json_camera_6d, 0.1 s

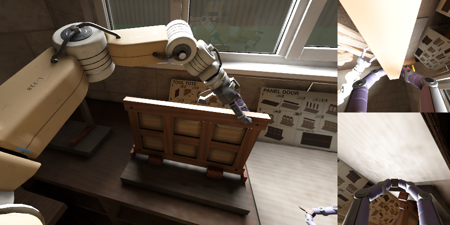R 445 311 436, -3 25 97, -82 55 -17, 9, tips 0 -11 145, 0 14 146. L 244 9 444, 71 63 31, 24 -63 74, 19, tips 0 17 145, 0 -18 145. Base. Head 29 34. Camera 609, 0 -82 -57
{"right": {"position": [0.445, 0.311, 0.436], "rotation": [0.576, 0.795, -0.192, -0.817, 0.552, -0.167], "gripper": 0.009, "thumb": [0.000, -0.011, 0.145], "index": [0.000, 0.014, 0.146]}, "left": {"position": [0.244, 0.009, 0.444], "rotation": [-0.660, 0.449, 0.602, 0.244, -0.630, 0.738], "gripper": 0.019, "thumb": [0.000, 0.017, 0.145], "index": [0.000, -0.018, 0.145]}, "base": [0.000, 0.000, 0.000], "head": [0.499, 0.600]}

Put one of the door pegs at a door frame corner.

{"right": {"position": [0.386, 0.301, 0.456], "rotation": [0.388, 0.920, -0.046, -0.922, 0.387, -0.023], "gripper": 0.000, "thumb": [0.000, 0.019, 0.126], "index": [0.000, -0.030, 0.114]}, "left": {"position": [0.243, 0.008, 0.444], "rotation": [-0.660, 0.449, 0.602, 0.243, -0.631, 0.737], "gripper": 0.004, "thumb": [0.000, -0.008, 0.131], "index": [0.000, 0.021, 0.123]}, "base": [0.000, 0.000, 0.000], "head": [0.498, 0.600]}
